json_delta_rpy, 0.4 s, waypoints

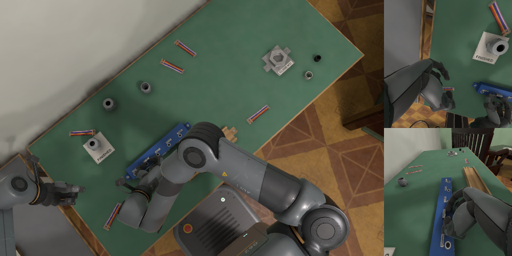R 469 27 19, 63 -4 -78, -22 -97 -13, 7, tips 18 29 107, 25 61 109, 6 44 68, -13 42 61. L 511 237 101, -57 -69 -44, -13 -46 88, 16, tips 17 -24 107, 26 -68 109, 6 -44 75, -13 -41 66. Camera 317 -59 1057, 14 -11 -98, -62 -78 -1

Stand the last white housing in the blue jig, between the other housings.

{"right": {"position": {"x": 0.2, "y": 0.0, "z": -1.9}, "rotation": {"roll": -0.1, "pitch": 0.1, "yaw": 0.0}, "grip": 0.01, "thumb": {"thumb_x": 0.2, "thumb_y": 4.3, "thumb_z": -0.6}, "index": {"index_x": -0.2, "index_y": -5.4, "index_z": -2.2}, "middle": {"middle_x": 0.0, "middle_y": -0.1, "middle_z": -0.3}, "ring": {"ring_x": 0.0, "ring_y": 0.0, "ring_z": -1.0}}, "left": {"position": {"x": 0.2, "y": -0.2, "z": 0.0}, "grip": 0.17, "thumb": {"thumb_x": -0.1, "thumb_y": 0.0, "thumb_z": 0.0}, "index": {"index_x": 0.0, "index_y": 0.1, "index_z": -0.8}, "middle": {"middle_x": 0.0, "middle_y": -0.1, "middle_z": -0.7}, "ring": {"ring_x": -0.1, "ring_y": 0.0, "ring_z": 0.1}}}
